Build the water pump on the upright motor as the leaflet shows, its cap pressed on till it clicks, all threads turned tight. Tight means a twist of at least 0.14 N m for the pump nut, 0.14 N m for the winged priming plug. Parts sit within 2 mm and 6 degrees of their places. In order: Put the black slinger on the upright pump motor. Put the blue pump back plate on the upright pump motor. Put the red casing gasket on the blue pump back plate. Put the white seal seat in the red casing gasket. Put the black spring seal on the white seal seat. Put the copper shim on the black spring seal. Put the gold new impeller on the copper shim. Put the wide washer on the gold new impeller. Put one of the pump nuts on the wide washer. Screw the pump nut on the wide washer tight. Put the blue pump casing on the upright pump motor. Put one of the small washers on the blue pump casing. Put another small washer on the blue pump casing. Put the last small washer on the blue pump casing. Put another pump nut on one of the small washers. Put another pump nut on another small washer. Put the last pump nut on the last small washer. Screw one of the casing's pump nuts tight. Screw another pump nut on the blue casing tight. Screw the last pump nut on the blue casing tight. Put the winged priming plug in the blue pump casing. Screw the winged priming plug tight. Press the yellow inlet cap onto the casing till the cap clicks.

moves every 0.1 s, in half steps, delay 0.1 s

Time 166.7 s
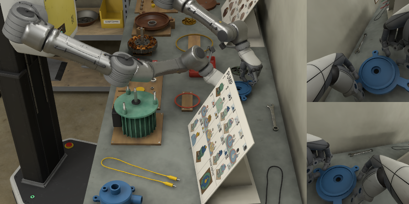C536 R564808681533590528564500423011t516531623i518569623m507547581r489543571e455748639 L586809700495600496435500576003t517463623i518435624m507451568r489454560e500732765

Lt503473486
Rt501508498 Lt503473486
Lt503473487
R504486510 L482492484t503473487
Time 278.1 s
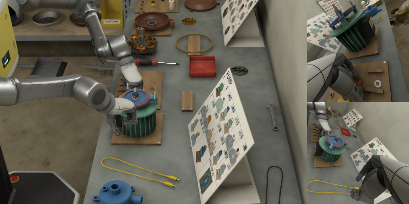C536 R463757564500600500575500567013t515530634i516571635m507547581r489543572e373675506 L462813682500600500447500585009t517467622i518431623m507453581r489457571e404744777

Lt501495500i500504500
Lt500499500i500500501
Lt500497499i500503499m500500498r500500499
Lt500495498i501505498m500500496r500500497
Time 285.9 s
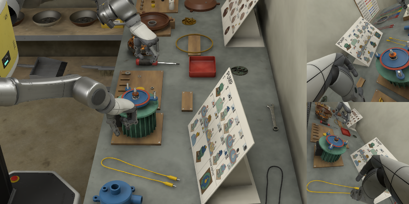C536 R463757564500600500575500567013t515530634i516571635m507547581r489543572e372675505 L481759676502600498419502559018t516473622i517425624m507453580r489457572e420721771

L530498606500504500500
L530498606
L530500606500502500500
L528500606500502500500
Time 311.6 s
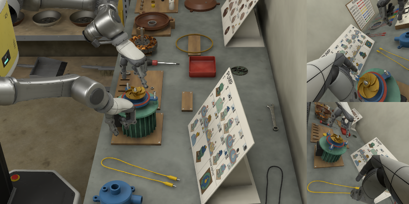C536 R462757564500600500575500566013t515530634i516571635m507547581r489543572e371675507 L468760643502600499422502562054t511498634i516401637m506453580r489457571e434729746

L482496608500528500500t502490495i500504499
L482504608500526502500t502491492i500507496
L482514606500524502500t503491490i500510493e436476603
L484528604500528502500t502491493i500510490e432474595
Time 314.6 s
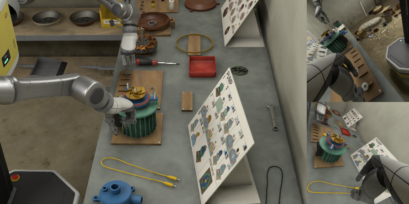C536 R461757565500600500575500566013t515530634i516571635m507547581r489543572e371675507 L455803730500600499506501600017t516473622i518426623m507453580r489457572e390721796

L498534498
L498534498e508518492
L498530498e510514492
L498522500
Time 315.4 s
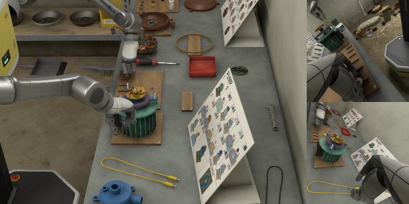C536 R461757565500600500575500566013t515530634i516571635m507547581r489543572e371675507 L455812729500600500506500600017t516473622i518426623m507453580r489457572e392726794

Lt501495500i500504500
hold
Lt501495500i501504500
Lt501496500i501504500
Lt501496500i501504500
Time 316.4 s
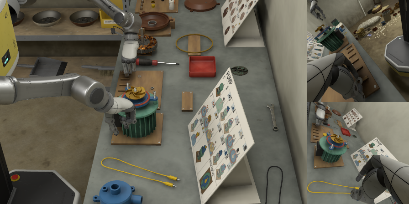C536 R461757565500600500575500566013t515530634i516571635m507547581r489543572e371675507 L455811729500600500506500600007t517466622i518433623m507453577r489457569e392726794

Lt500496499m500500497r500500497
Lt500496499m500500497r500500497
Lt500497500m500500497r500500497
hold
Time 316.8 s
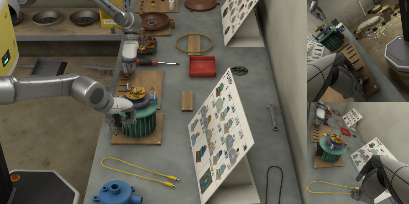C536 R461757565500600500575500566013t515530634i516571635m507547581r489543572e371675507 L455811729500600500506500600006t517465621i519433622m507453573r489457566e392726794

L498500500m500499498r500499498
L498494500
L498488500
L498482500t500496499i500503500m500500499r500499499
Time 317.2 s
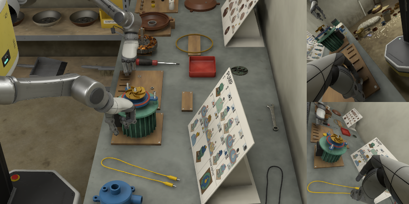C536 R462757565500600500575500566013t515530634i516571635m507547581r489543572e371675507 L455810729500600500506500600005t517465622i519434622m507452571r489456564e391725795

L498478500
L498470500
L498464496t500496499i501505499
L500462486498494500500
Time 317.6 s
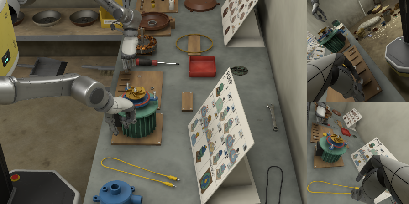C536 R461757565500600500575500566013t515530634i516571635m507547581r489543572e371675507 L455804729500600500506500600005t517464622i518434624m507452571r489455563e391722796

L504462470498490500500
L507456448500482500500t501495499i501505498
L509448428500476500500
L509442416500472500500
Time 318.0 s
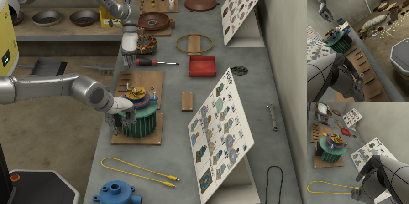C536 R462757565500600500575500566013t515530634i516571635m507547581r489543572e371675507 L457796719500600500494500600005t517464623i519434624m507452571r489455563e393719795

L511438412500472500500
L511438410498470500500
L511438410498470498500
L511438410500470498500
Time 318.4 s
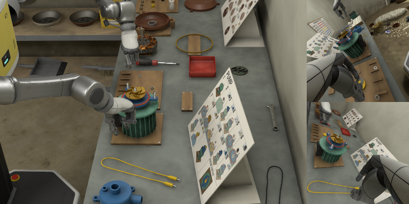C536 R462757565500600500575500566013t515530634i516571635m507547581r489543572e371675507 L460783700499600500473500596005t517464623i519434624m507452571r489455563e399719791

L511438410500468500500
L511438410498468500500e555510455
L511438412498470498500
L511444418498468498500
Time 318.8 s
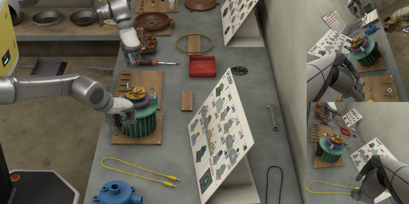C536 R462757565500600500575500566013t515530634i516571635m507547581r489543572e371675507 L463768679500600500450500586005t517464623i519434624m507452571r489455563e411720782

L509454422500466500500
L509464416500468500500
L510472406500474498500
L512486398500476498500
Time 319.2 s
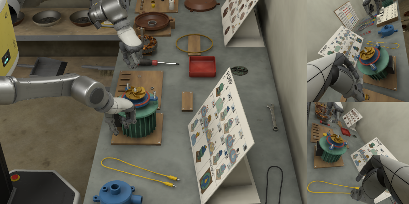C536 R461757565500600500575500566013t515530634i516571635m507547581r489543572e371675507 L465762663499600500434500575005t517464623i519434624m507452571r489455563e424724766

L514498394500474498500
L512504394500472498500
L510506402500474498500
L509506424500480500500
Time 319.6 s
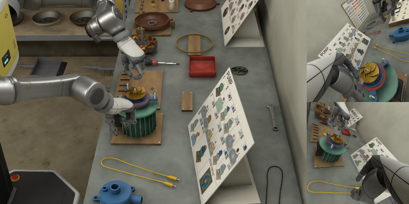C536 R462757564500600500575500566013t515530634i516571635m507547581r489543572e371675507 L469762638499600500419499559005t517464623i519434624m507452571r489455563e435729743

L505504452500486500500
L502502480498492498500
L498500496
hold
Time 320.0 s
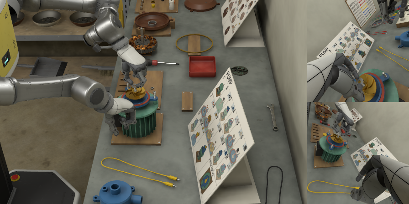C536 R461757564500600500575500566013t515530634i516571635m507547581r489543572e371675507 L469763634500600500416500555005t517464623i519434624m507452571r489455563e437731735

hold
hold
hold
hold
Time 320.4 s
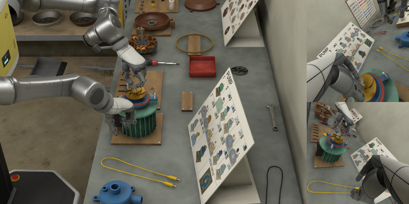C536 R462757564500600500575500566013t515530634i516571635m507547581r489543572e371675507 L469763634500600499416500555005t517464623i519434624m507452571r489455563e437731735

L498500504
hold
L498498504
hold
hold
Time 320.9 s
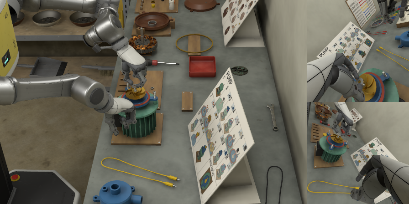C536 R462757564500600500575500566013t515530634i516571635m507547581r489543572e371675507 L469763634500600499416500555005t517464623i519434624m507452571r489455563e437731736

L500502504492500504500e494506516
L500504508482500506500
L500508508484500506500
L500508506490500504500
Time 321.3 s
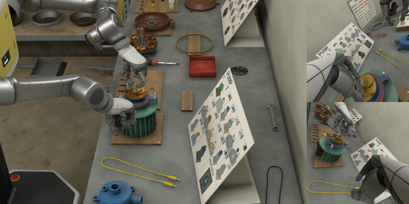C536 R462757565500600500575500566013t515530634i516571635m507547581r489543572e371675507 L470764634496600491416502555005t517464623i519434624m507452571r489455563e435734739

L500506502494500502500
hold
L498500502
L496500504
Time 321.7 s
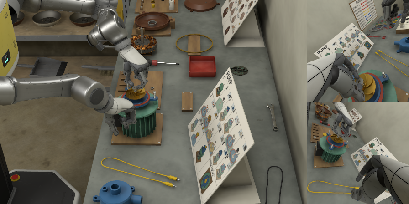C536 R462757564500600500575500566013t515530634i516571635m507547581r489543572e371675507 L470765634495599489416502555005t517464623i519434624m507452571r489455563e434735740

hold
L498500502
L498502500
L498506502
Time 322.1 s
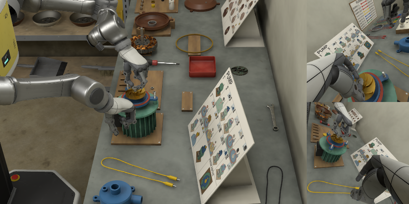C536 R461757564500600500575500566013t515530634i516571635m507547581r489543572e371675507 L470766634495599489416502555005t517464623i519434624m507452571r489455563e434735740

L498510504
L498510504
L498506502t500498499i500502499m500500502r500500501
Lt499504499i499496499m500500506r500501505
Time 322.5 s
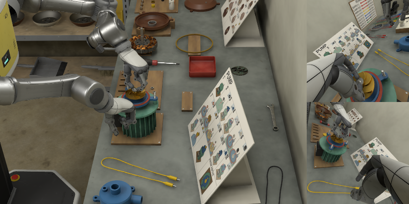C536 R461757564500600500575500566013t515530634i516571635m507547581r489543572e371675507 L470768634495599489416502555005t517464623i519434624m507452571r489455563e433737740

Lt499508500i499492500m500500507r500502507
Lt499509500i499492500m500500507r500501506
L498498502r500500504
Lr500500502
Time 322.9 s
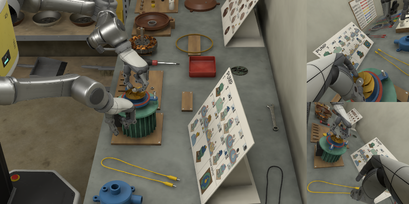C536 R462757564500600500575500566013t515530634i516571635m507547581r489543572e371675507 L470768634495599489416502555017t516472622i518426624m507453579r489456570e433737740

hold
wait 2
L498484502
L498468506t500498500i500502500
L498458520502496500500t501495500i501505500
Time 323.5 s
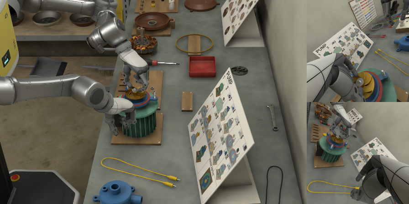C536 R462757564500600500575500566013t515530634i516571635m507547581r489543572e371675507 L470766634495599489416502555018t516473622i518425624m507453580r489457571e434735741

L499460540502490500500
L499472568502482498500t500498500i500502500
L499488592504478498500t500495499i500505498m500500497r500500497e477486564
L500496604506474500500t500499500i500501500m500500501r499500500
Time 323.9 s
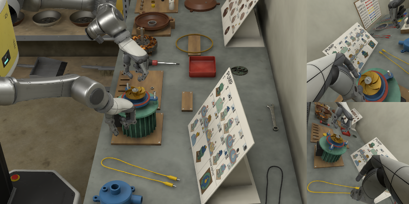C536 R462757564500600500575500566013t515530634i516571635m507547581r489543572e371675507 L470760645497599490412503547011t516469622i518430624m507453580r489457571e431731750

L500504606506474500500t500497499i500503499m500500499r500500499
L500530596506472500500t500501500i500499501m500500502r500500502
L501554582506468500500
L501578560506468500500t500501501r500500501
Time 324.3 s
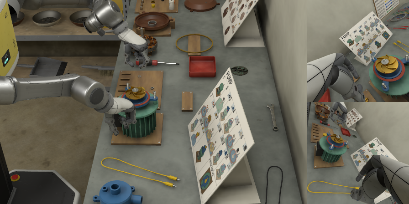C536 R461757565500600500575500566013t515530634i516571635m507547581r489543572e371675507 L471765667500600493403502526009t517467622i518431623m507453580r489457571e424734762

L499594542506470500500
L499602532508472500500e478556494
L498602528506474500500e480552492
L498598528506474500500
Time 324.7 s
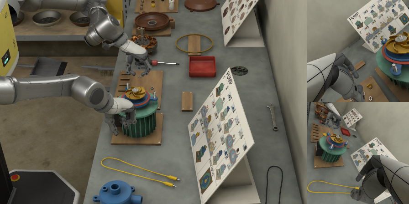C536 R462757564500600500575500566013t515530634i516571635m507547581r489543572e371675507 L471783674500600497400501507009t517468622i518431624m507453580r489457572e418745763

L498592526506476500500
L498570520504482500500
L498546514502488500500
L498520508
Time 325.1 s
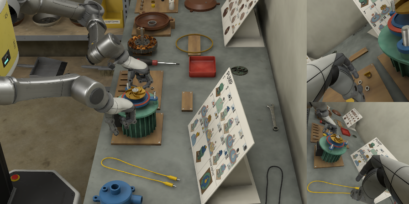C536 R462757565500600500575500566013t515530634i516571635m507547581r489543572e371675507 L471800679500600500400500492009t517468622i518431624m507453580r489457572e414754761

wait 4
L498498500
hold
hold
hold
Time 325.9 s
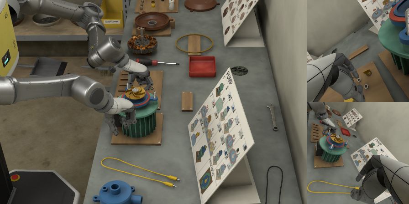C536 R461757564500600500575500566013t515530634i516571635m507547581r489543572e371675507 L471802680500600500400500491009t517468622i518431624m507453580r489457572e414754761

L498510500500494500500
L498524500500488500500
L496536500500486500500e496518484
L496538500500488500500
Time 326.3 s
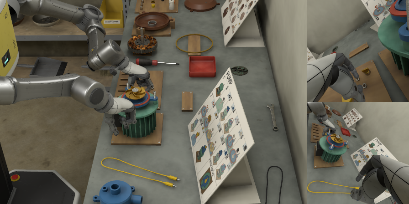C536 R462757564500600500575500566013t515530634i516571635m507547581r489543572e371675507 L471807679500600501401500483009t517468622i518431624m507453580r489457572e413757759

L498532500
L498524502
L498510502
L498502502
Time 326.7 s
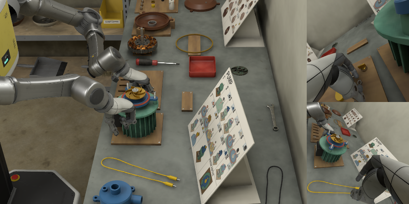C536 R461757564500600500575500566013t515530634i516571635m507547581r489543572e371675507 L471811679500600501402500481009t517468622i518431624m507453580r489457572e412760757

hold
Lt500498500i500502500
Lt501495500i500505500
Lt501495500
Lt501495500i501505500
Lt501495500i501505500
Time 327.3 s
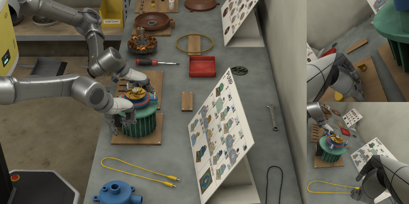C536 R462757564500600500575500566013t515530634i516571635m507547581r489543572e371675507 L471811679500600501402500481003t517463622i518435624m507453580r489457572e412760757

Lt501495500i501505500
Lt501495500i500505500
L498500502t500497499i500502499
Lt501494497i501505496m500500497r500500497
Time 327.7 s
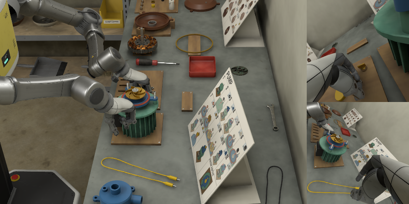C536 R461757564500600500575500566013t515530634i516571635m507547581r489543572e371675507 L471811679500600500402500481000t518460623i519438625m507453580r489457572e412760757

Li501506496
Lt501493497i501507497m500500496r500500497
Lm500500497r500500497
Lm500500497r500500497
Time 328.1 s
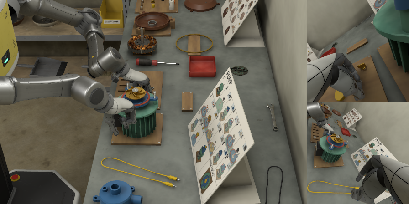C536 R461757564500600500575500566013t515530634i516571635m507547581r489543572e371675507 L471812679500600501402500481000t518460623i519438624m507453576r489457568e412760757

Lm500500497r500500497
Lm500500497r500499497
L498498502
L498492502t500493498m500500497r500499497
